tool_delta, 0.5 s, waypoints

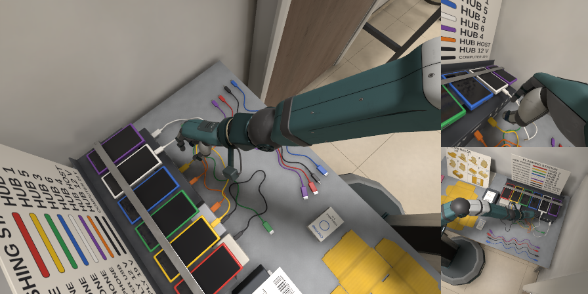R -105 548 167, -36 91 -21, -80 -18 57, 14, tips 15 27 125, 15 67 125, 6 44 74. Base. Camera 719, -5 95 31, 100 5 0

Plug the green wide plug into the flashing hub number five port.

R514404487502466443501t500500500i500500500m500500500 B500500500
